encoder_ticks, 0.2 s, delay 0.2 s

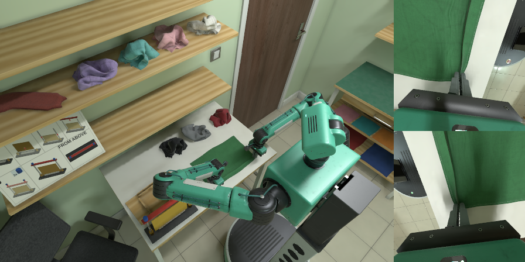R joints 64 47 -104 119 58 -71 -10, 408 -189 14, 0 1 -100, 100 -2 0, 4. L joints 81 36 -124 117 63 -60 -2, 417 158 14, 0 1 -100, -100 5 0, 4. Torso joints 678. Base. Camera -85 673 1405, 50 -39 -77, -63 -78 -1
2778,2583,869,3400,2704,1236,1937,4,2974,2454,637,3375,2764,1360,2026,4,678,0,0,2048

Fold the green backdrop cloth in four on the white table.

2778,2580,871,3390,2708,1238,1930,6,2973,2454,639,3366,2769,1364,2021,0,678,0,0,2048
